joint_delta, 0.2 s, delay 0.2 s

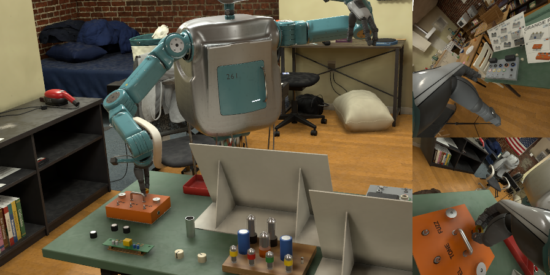R joints 23 55 -23 75 74 -115 -154, 300 -475 71, 0 0 -100, -92 40 0, 18, tips 15 31 124, 24 63 125, 6 65 124. L joints 94 66 -46 119 82 -105 47, 416 314 493, 0 0 -100, -100 0 0, 96, tips 15 12 123, 21 -106 124, 4 -106 125. Torso joints 388. Base. Camera 1996 -953 807, -88 37 -31, 41 91 -6

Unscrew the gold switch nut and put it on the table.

R440577533572701615786485t499512497i499498499m500493497 L497502499502499503500500 T502 B500500500
